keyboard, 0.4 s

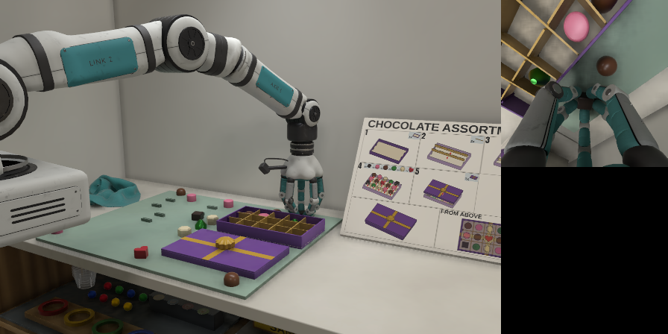R 126 371 1163, 0 100 -1, 66 1 76, 28, tips 0 -22 147, 18 -6 147, 13 18 146, -13 18 147, -19 -6 147. Base. Camera 401, 0 21 98, 100 1 0

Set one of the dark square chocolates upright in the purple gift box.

> r14 x17 thumb 0 6 -3 index -9 3 -5 middle -5 -7 -5 ring 5 -7 -5 little 7 2 -4
